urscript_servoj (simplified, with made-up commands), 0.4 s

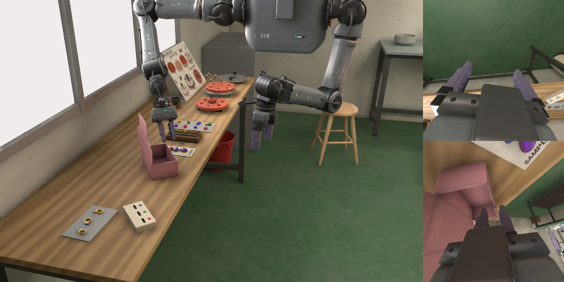R joints -19 93 -30 116 -13 -5 -113, 361 -403 108, 43 30 -85, -58 82 0, 28. L joints 9 -5 -39 105 7 -112 106, 387 -27 148, 3 -5 -100, 96 -28 4, 94. Torso joints 539. Base. Camera 1721 142 767, -88 -24 -42, -26 97 -1
right: servoj([-0.3242, 1.6304, -0.5310, 2.0283, -0.2203, -0.0950, -1.9662])
right: rq_move(180)
left: servoj([0.1508, -0.0927, -0.6843, 1.8270, 0.1253, -1.9515, 1.8562])
left: rq_move(0)
set_torso([0.539])
set_base([0.000, 0.000, 0.0000])

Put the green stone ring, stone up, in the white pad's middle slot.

right: servoj([-0.3211, 1.6306, -0.5327, 2.0317, -0.2162, -0.0987, -1.9227])
